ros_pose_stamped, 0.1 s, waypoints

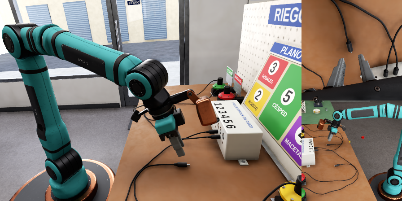R 597 -312 69, 35 -4 -94, 12 99 0, 30. Camera 531 -771 425, -1 92 -40, 100 -2 -8
pose: {position: {x: 0.5970, y: -0.3118, z: 0.0688}, orientation: {x: 0.059, y: 0.982, z: -0.010, w: 0.176}}
gripper: {position: 0.0296}

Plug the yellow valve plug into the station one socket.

pose: {position: {x: 0.5928, y: -0.3136, z: 0.0627}, orientation: {x: 0.060, y: 0.983, z: -0.012, w: 0.174}}
